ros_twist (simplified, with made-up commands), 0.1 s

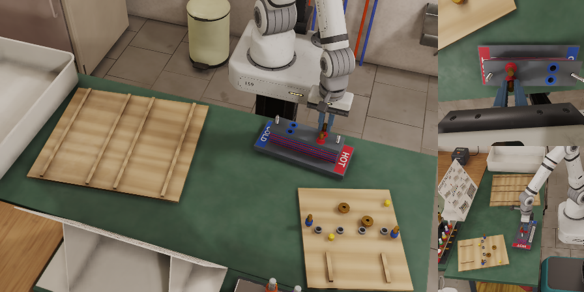R 380 234 112, 0 1 -100, -3 -100 -1, 11. Base. Camera 1456 284 1156, -64 -22 -74, -32 95 0

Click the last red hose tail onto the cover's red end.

twist: {linear: {x: -0.002, y: 0.000, z: -0.011}, angular: {x: 0.00, y: 0.00, z: 0.00}}
gripper: {position: 0.000}
cmd_vel: {linear: {x: 0.000, y: 0.000}, angular: {z: 0.00}}
